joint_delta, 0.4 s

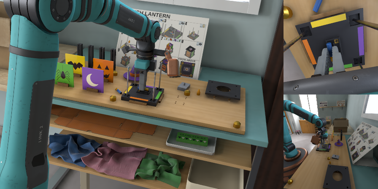R joints 9 8 105 0 67 78, 705 -98 64, 0 0 -100, 100 6 0, 9. Camera -422 -457 607, 86 27 -44, 33 -94 7

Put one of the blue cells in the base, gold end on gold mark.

R499504504500493501497
